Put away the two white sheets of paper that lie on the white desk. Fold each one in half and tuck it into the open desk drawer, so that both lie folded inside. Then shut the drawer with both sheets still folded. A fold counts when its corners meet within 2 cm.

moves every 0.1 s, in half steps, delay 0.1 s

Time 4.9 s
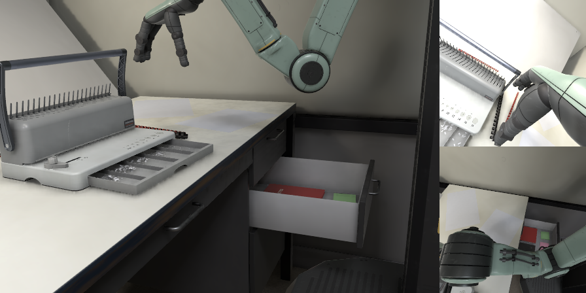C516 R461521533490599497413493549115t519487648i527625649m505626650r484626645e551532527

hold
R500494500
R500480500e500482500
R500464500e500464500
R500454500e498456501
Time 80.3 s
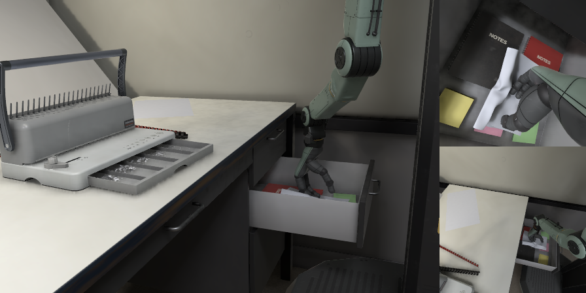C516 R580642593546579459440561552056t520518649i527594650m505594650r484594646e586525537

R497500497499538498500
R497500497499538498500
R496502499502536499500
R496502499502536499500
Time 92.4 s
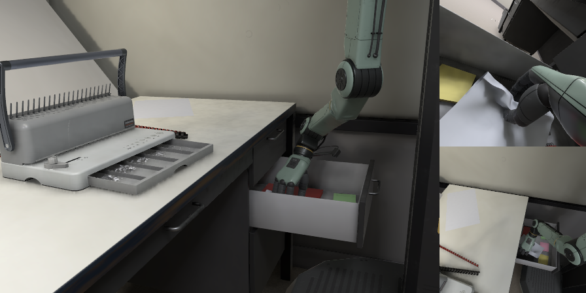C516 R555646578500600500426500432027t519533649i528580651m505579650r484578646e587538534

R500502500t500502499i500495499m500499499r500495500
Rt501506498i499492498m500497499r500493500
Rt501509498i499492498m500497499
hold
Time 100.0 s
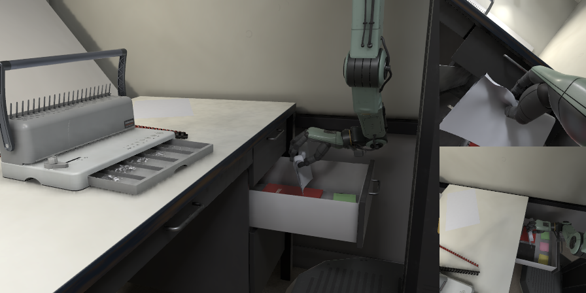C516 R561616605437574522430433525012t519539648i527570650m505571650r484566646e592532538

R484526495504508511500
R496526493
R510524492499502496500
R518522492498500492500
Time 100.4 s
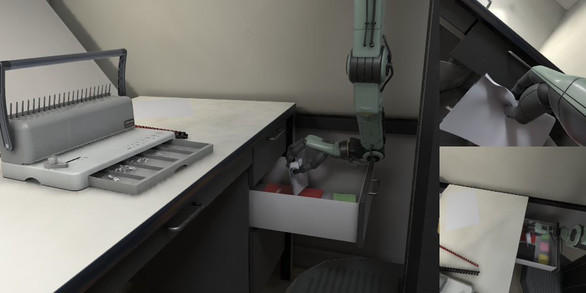C516 R560621604435571526434430526012t519539648i527570650m505571650r484566646e596531544

R520522491498500492500
R521520493497500490500
R520520491496498489500
R520518491494500489500
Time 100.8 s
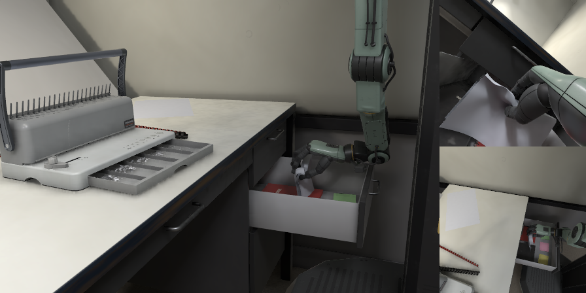C516 R564626602439576524429435527012t519539648i527570650m505571650r484566646e598530546

R516516492495500491500
R509510495
R504504499
R500502500499500498500
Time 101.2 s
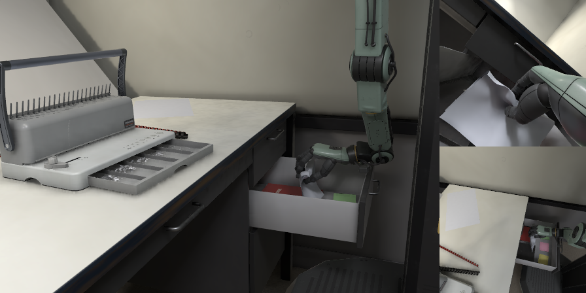C516 R567628601442578523427438529012t519539648i527570650m505571650r484566645e599530545

hold
hold
hold
R504478499501500502500
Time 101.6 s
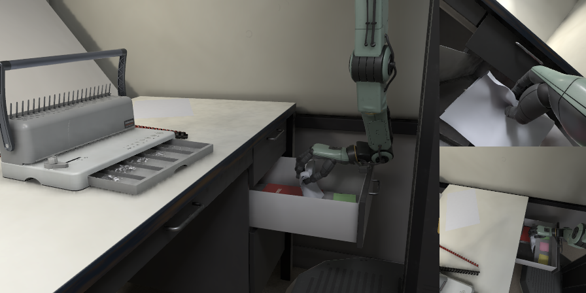C516 R567629601443579523427439529012t519539648i527570650m505571650r484566645e598530545

R506452500502502506500
R506438500504502507500
R506432500504502507500
R509424503503502510500
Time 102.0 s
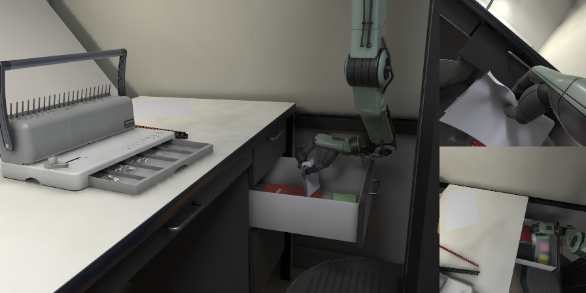C516 R568616601440576525429435528012t519539648i527570650m505571650r484566645e590532533

R511414507504502511500
R510408511504502513500
R508406512507500515500
R509406516508500516500
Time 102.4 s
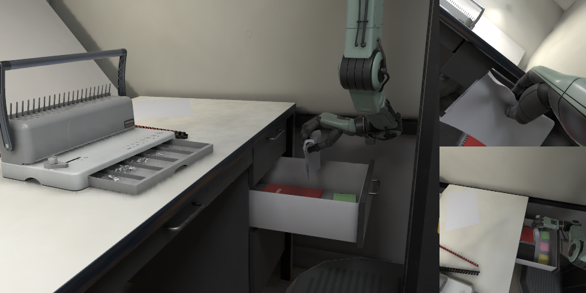C516 R570596603434570528435429527012t519539648i527570650m505571650r484566645e585532526

R509408516506502517500
R509406516506502517500
R508406516508500518500
R503406516508500518500
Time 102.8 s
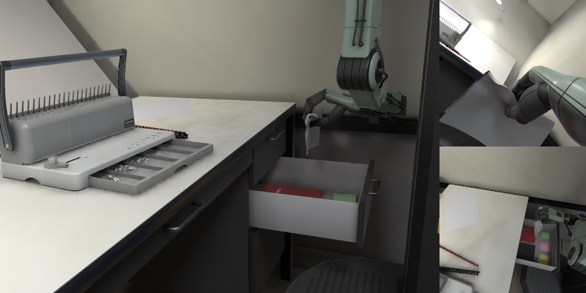C516 R572575607427561532444421524012t519539648i527570650m505571650r484566645e583532524

R501406515508500518500
R498406513509500520500
R494406515509500520500
R487410517509500522500
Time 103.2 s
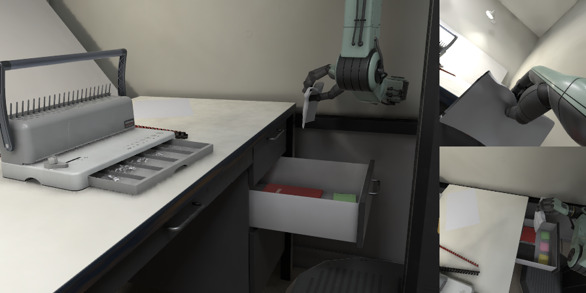C516 R571553610420549535455413519012t519539648i527570650m505571650r484566645e582532522

R473414521510500524500
R456428525510500524500
R437452531509500522500
R423478536509502520500
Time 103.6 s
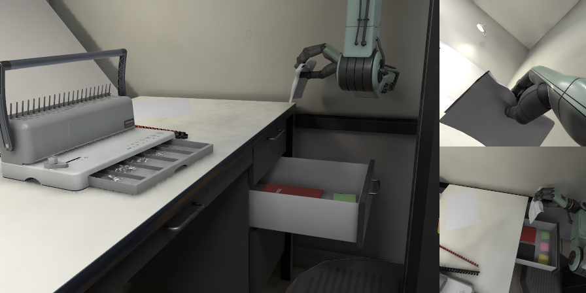C516 R561538616413534537469406513012t519539648i527570650m505571650r484566645e583532521

R416498538506502517500
R413512537504502513500
R411518537506502513500
R413518537506500513500
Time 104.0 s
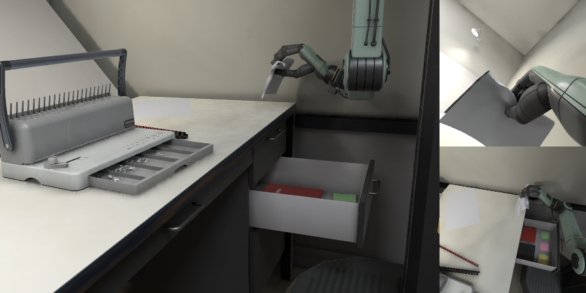C516 R542538624411522539479403509012t519539648i527570650m505571650r484566645e586532523

R415516536504500511500
R426514533503502510500
R445512524504502507500
R465508516
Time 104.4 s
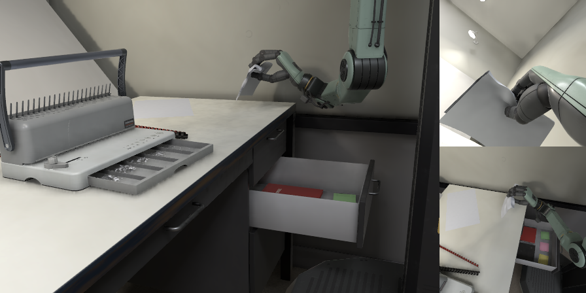C516 R526541631409514539487401505012t519539648i527570650m505571650r484566645e588532531

R484504508
hold
hold
hold
R503512497502500506500
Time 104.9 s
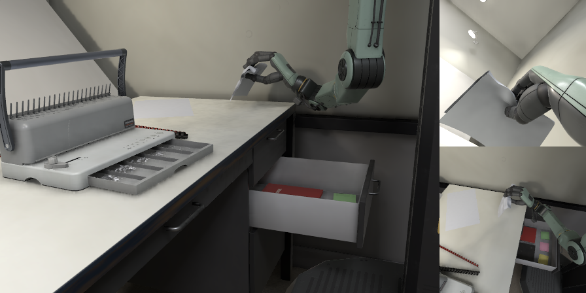C516 R524542632409514540487401505012t519539648i527570650m505571650r484566645e587532532

R509526495504500511500
R513536494504500511500
R514540491504500507500
R519540487500500500500
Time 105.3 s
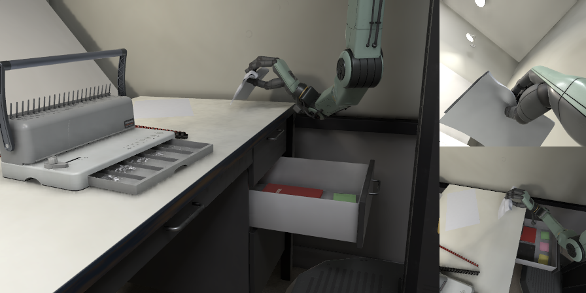C516 R526547630409507540494400503012t519539648i527570650m505571650r484566645e587532537

R522534489496500493500
R518528490492498484500
R512522492490498476500
R507518496489500472500
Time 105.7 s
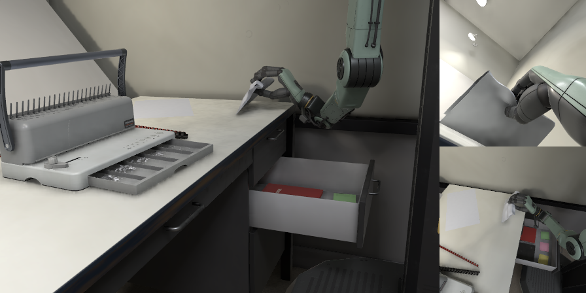C516 R530555628409515539486401506012t519539648i527570650m505571650r484566645e588532534

R506514498489502474500
R504510499492500482500
R502506499494500489500
hold
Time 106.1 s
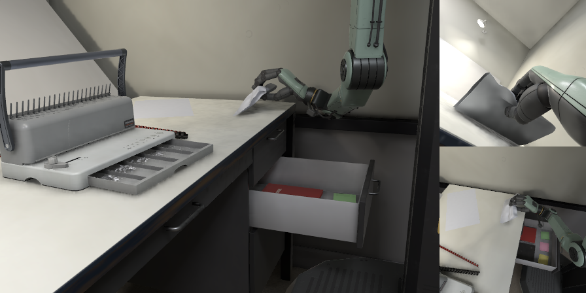C516 R532559627413533537470405513012t519539648i527570650m505571650r484566646e588532529

R500500500499500498500
hold
hold
R500506500493500485500
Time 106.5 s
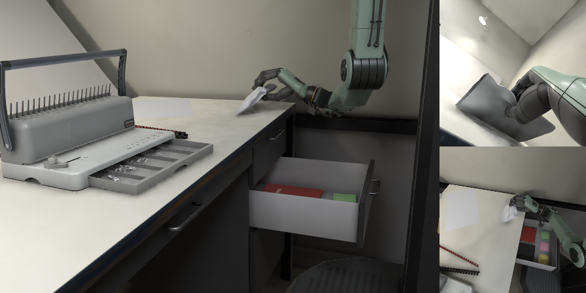C516 R532559627414534537468406513012t519539648i527570650m505571650r484566646e588532529

R498512501489500472500
R498512501487500466500
R497512499485500467500
R498510501485500467500
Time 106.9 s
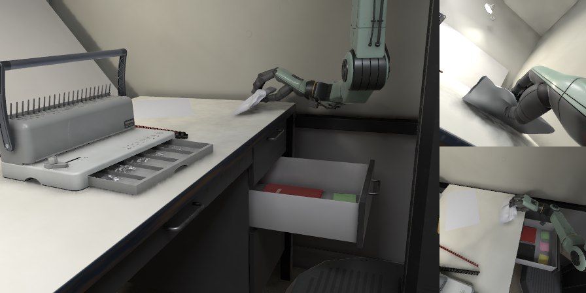C516 R532562627423554533450416521013t519539649i527570650m505572650r484566645e587532524

R498510501487500466500
R498512501487502466500
R498512501485502467500
R498512501485500467500
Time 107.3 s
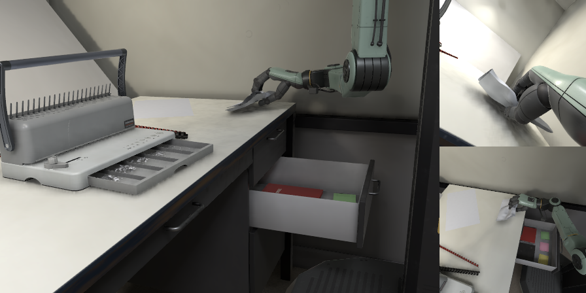C516 R532566627440575526431434530012t519539649i527570650m505571650r484566646e588532522

R498512501487500466500
R500510500488500468500t500495501i501507501m500507501r499508501
R502508499486500469500t500483501i501519501m500519501r500517501
R504508499486500469500t500477500i500521500m500524500r500530500
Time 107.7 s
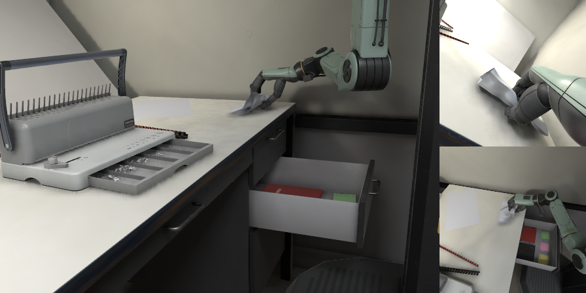C516 R533569627461590517417457536018t519537649i527574650m505575650r483570646e588532525

R504508499487500466500t500475500i500520500
R503512497485500467500t500476499i500513499m500511499
R503516497486500469500t500477500r500507499
R503514497486498469500t500480499
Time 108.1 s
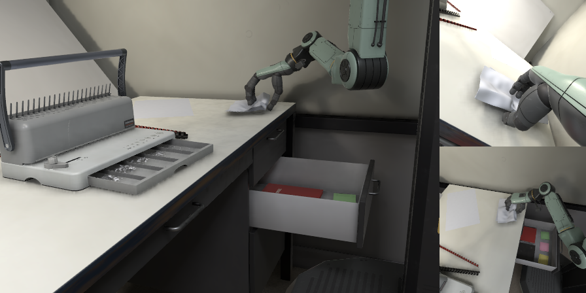C516 R534570626484599507410483540057t520521648i527597650m505597650r484597646e587532532

R503510497486498469500t500482500
R504506499491500480500
R505502496495500491500t500504501
R505502496496500495500t500510501m501500501
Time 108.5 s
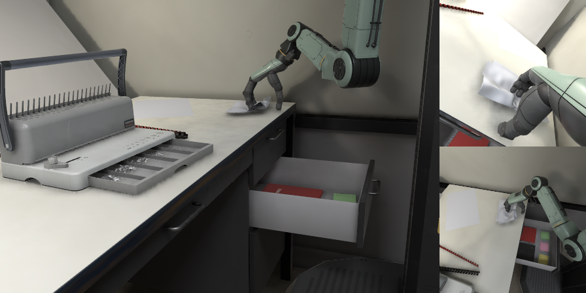C516 R536571626503600499409503540078t520501648i528599650m505599649r484600645e585532538

R505502496498500494500t500511501
R505502496498498492500i499499500
R505502496496498493500m500499501
R505502496496500495500
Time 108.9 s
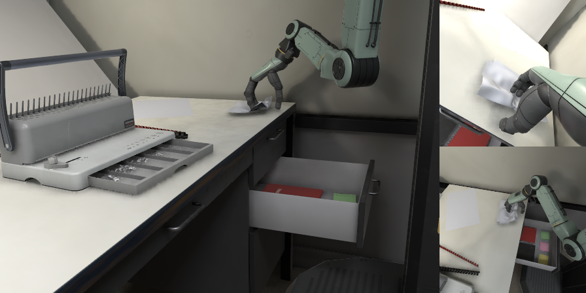C516 R537570625507600498409507540067t520512649i527599650m506599650r484600645e585532539

R505502496496500495500
R505502496496500493500
R503502497496500493500
R501502497496498493500
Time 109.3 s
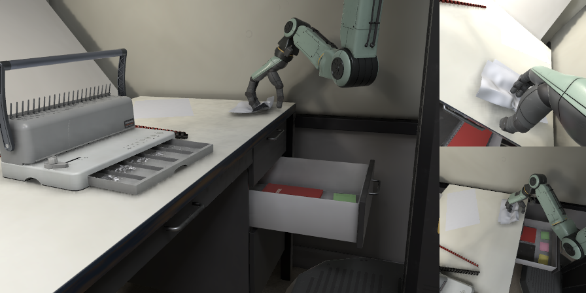C516 R538570624511599496409512540066t520513649i527598650m505599650r484600645e585532540

R501502497496498495500i501500500
R502504499497500497500
hold
hold
